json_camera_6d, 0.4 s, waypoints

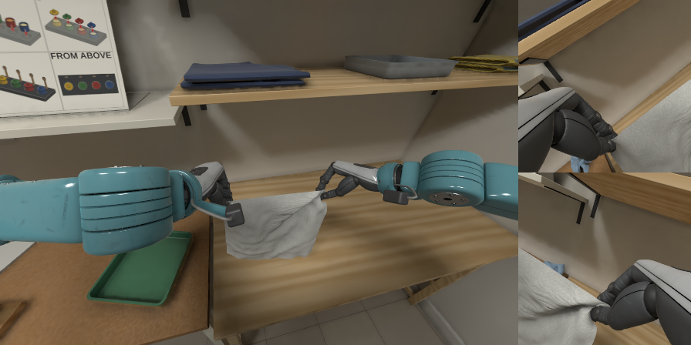R 156 56 435, -46 65 60, -30 -76 58, 0, tips 17 42 125, 22 51 126, 7 46 124. L -71 59 374, 20 59 78, 6 79 -61, 0, tips 12 -41 124, 21 -46 124, 4 -47 125. Base. Head -12 38. Camera 632, 0 -79 -62
{"right": {"position": [0.156, 0.056, 0.435], "rotation": [-0.835, -0.089, -0.543, -0.298, -0.756, 0.582], "gripper": 0.000, "thumb": [0.017, 0.042, 0.125], "index": [0.022, 0.051, 0.126], "middle": [0.007, 0.046, 0.124]}, "left": {"position": [-0.071, 0.059, 0.374], "rotation": [0.978, -0.169, -0.123, 0.060, 0.792, -0.608], "gripper": 0.000, "thumb": [0.012, -0.041, 0.124], "index": [0.021, -0.046, 0.124], "middle": [0.004, -0.047, 0.125]}, "base": [0.000, 0.000, 0.000], "head": [-0.209, 0.664]}

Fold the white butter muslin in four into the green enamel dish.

{"right": {"position": [0.157, 0.056, 0.435], "rotation": [-0.834, -0.090, -0.544, -0.298, -0.756, 0.582], "gripper": 0.001, "thumb": [0.019, 0.072, 0.110], "index": [0.018, 0.029, 0.115], "middle": [0.005, 0.038, 0.120]}, "left": {"position": [-0.071, 0.059, 0.374], "rotation": [0.978, -0.169, -0.123, 0.061, 0.792, -0.608], "gripper": 0.000, "thumb": [0.019, -0.071, 0.109], "index": [0.018, -0.028, 0.115], "middle": [0.005, -0.037, 0.119]}, "base": [0.000, 0.000, 0.000], "head": [-0.212, 0.664]}
